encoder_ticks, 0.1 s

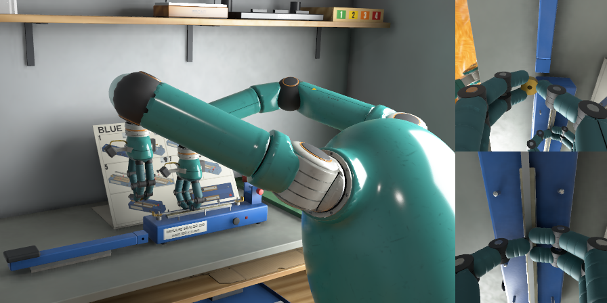R joints 125 27 -101 70 117 -74 80, 522 43 65, -5 1 -100, 95 -31 -5, 0, tips 0 -10 129, 12 6 130, -12 6 131. L joints 131 69 -106 94 -64 79 27, 522 223 156, -1 -1 -100, 95 -32 0, 8, tips 0 14 145, 12 -11 146, -12 -12 146. Torso joints 432. Base. Camera -426 1056 578, 61 -75 -24, -77 -64 2
3467,2353,898,2848,3385,1207,2963,0,0,-10,129,12,6,130,-12,6,131,3543,2832,844,3120,1316,2951,2353,8,0,14,145,12,-11,146,-12,-12,146,432,0,0,2048

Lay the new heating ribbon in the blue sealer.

3463,2348,889,2844,3390,1216,2959,0,0,-9,128,12,4,128,-12,5,131,3537,2828,842,3118,1316,2947,2351,0,0,-5,136,12,4,139,-12,5,138,434,0,0,2048
